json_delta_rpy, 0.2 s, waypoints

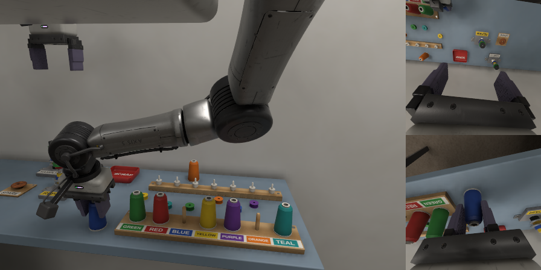R 290 152 53, 25 2 -97, -8 100 0, 32. L 405 302 368, 0 0 -100, 0 100 0, 94. Base. Camera -161 -188 378, 94 19 -27, 20 -98 2

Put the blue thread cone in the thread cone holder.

{"right": {"position": {"x": 0.0, "y": 0.0, "z": 30.0}, "rotation": {"roll": 0.0, "pitch": -0.2, "yaw": 0.1}, "grip": 0.29}, "left": {"position": {"x": -0.2, "y": -0.9, "z": 0.6}}, "base": {"forward": 0.5, "left": 0.0, "turn_left": 0.0}}
